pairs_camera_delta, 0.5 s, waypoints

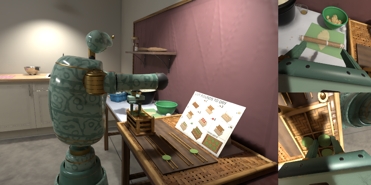R -24 140 1256, -3 98 20, -94 4 -35, 42. L -71 12 1626, 68 58 44, 40 21 -89, 110. Base. Camera 563, 3 -98 -21

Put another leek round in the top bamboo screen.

R: position x=+0 y=+0 z=+0 grip=+24 | L: position x=+0 y=+0 z=+0 | base forward=+0 left=+0 turn_left=+0.0
